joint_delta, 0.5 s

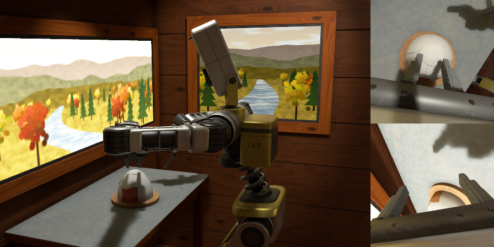R joints 63 66 -71 130 -124 65 -36, 439 -196 126, 52 23 -82, -82 -13 -56, 96. L joints 93 42 -96 115 -96 50 12, 437 30 162, 25 -52 -82, -90 -44 1, 36. Torso joints 352. Base. Camera -340 1465 631, 35 -92 -18, -93 -36 -1

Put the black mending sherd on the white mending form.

R495500497499493496501500 L405597472476590461163494 T504 B500500500
